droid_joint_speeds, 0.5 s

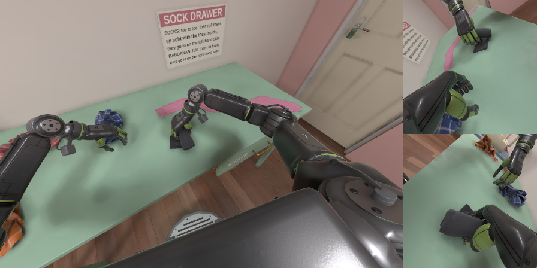R joints 63 28 -67 84 85 -74 -44, 489 -65 209, 0 -13 -99, -2 99 -13, 23, tips 15 28 124, 21 66 126, 4 66 125, -13 64 122, -28 66 109. L joints 44 46 -37 91 83 -75 -41, 507 225 232, 1 0 -100, -39 92 0, 38, tips 15 -20 124, 21 -73 125, 4 -73 126, -12 -73 122, -28 -76 109. Torso joints 399. Base. Head -18 52. Camera 95 -22 722, 58 -19 -79, -31 -95 0

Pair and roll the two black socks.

[0.25, -0.32, -0.28, -0.14, -0.29, -0.39, 0.32, 0.79, 0.000, -0.002, 0.000, -0.002, -0.002, -0.001, 0.000, 0.000, 0.000, 0.000, 0.000, 0.000, 0.000, 0.000, 0.000, 0.00, 0.00, 0.00, 0.00, 0.00, 0.00, 0.00, 0.60, 0.000, 0.000, 0.000, 0.000, 0.000, 0.000, 0.000, 0.000, 0.000, 0.000, 0.000, 0.000, 0.000, 0.000, 0.000, 0.000, 0.000, 0.000, 0.000, 0.00, 0.00]
